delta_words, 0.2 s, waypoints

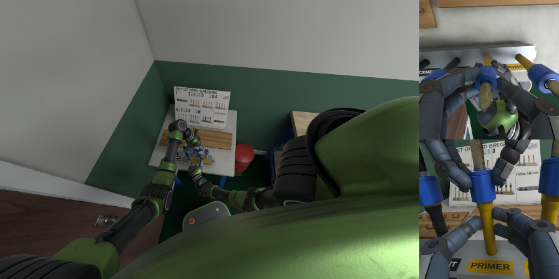R -90 872 386, 1 0 100, 100 0 -1, 11, tips 0 -17 147, 12 11 145, -12 11 144. L -90 813 392, 2 100 -1, 96 -3 -27, 17, tips 0 16 145, 12 -20 146, -12 -17 146. Base. Head -22 60. Camera 963, 0 87 50, 100 0 0

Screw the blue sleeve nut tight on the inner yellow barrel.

R left 2 down 1 near 1 tipaway 0 open 14t500492499i500508500m500509500 L right 2 down 1 near 2 cw 7 close 14t500479489i500519492m500518493 B500500500 E501499
